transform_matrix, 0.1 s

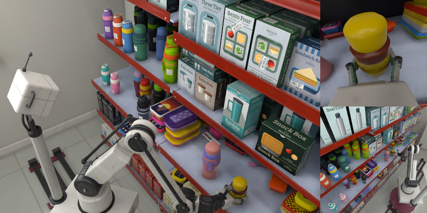R 262 -696 47, 78 -53 -34, -57 -82 0, 81. Base. Camera -763 -644 1357, 74 26 -62, 33 -94 -1
matrix: 0.279 -0.566 0.776 0.262 -0.190 -0.824 -0.533 -0.696 0.941 0.002 -0.337 0.047; gripper: 0.081
base: 0.000 0.000 0.000

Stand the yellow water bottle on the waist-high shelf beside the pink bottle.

matrix: 0.280 -0.566 0.775 0.262 -0.195 -0.824 -0.531 -0.696 0.940 -0.002 -0.342 0.044; gripper: 0.118
